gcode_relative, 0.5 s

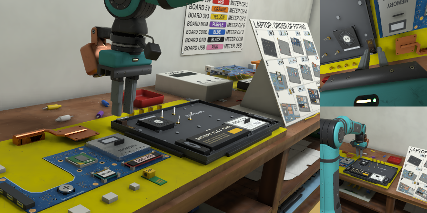R 669 0 865, 0 1 -100, 27 96 1, 23. Camera 317 675 1086, 36 -90 -27, -91 -39 10

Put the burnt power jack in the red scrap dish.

G91 G1 X0.3 Y-2.7 Z-3.9
